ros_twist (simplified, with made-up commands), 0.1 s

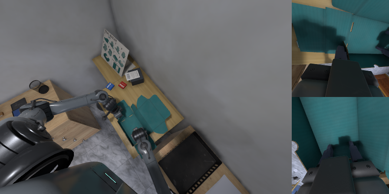R 239 127 17, 6 16 -99, 94 -34 0, 54. L 262 310 36, -4 -21 -98, -35 -92 21, 0. Base. Head 35 68. Camera 207 32 941, 31 21 -93, 57 -82 0

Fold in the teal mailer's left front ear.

right_twist: {linear: {x: 0.000, y: 0.000, z: 0.000}, angular: {x: 0.00, y: 0.00, z: 0.00}}
right_gripper: {position: 0.054}
left_twist: {linear: {x: -0.029, y: -0.162, z: -0.017}, angular: {x: 0.20, y: 0.01, z: -0.01}}
left_gripper: {position: 0.000}
cmd_vel: {linear: {x: 0.000, y: 0.000}, angular: {z: 0.00}}
head: {pan: 0.00, tilt: 0.00}
